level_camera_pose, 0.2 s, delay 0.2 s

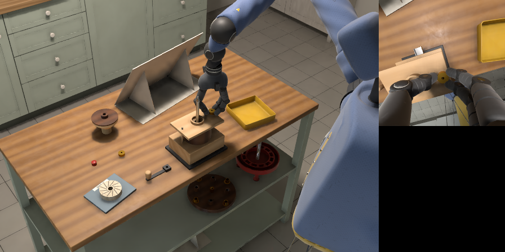R 100 1102 1408, 0 100 0, 96 0 30, 16, tips 0 -21 176, 15 18 178, -15 17 178. Camera 2122, 1 64 76, 100 -1 0
R525775602500600500596500530016t500500500i500500500m500500500

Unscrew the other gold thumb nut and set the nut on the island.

R525776602499600500600501492023t500497500i500503500m500504500
